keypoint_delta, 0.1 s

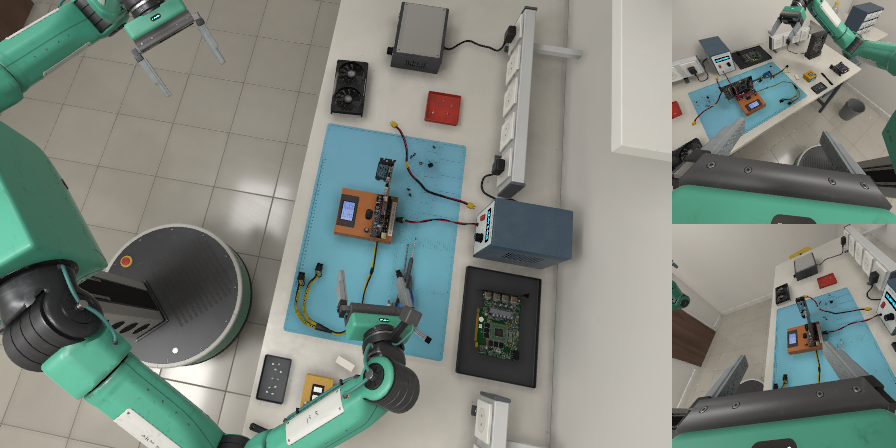R 65 793 111, -8 54 84, 97 25 -7, 110. L -277 680 493, 47 63 -62, -82 3 -58, 110. Camera 1116, 0 96 27, 100 0 0

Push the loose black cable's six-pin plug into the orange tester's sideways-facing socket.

R531547522483498488484496511 L500500500499500500499500500
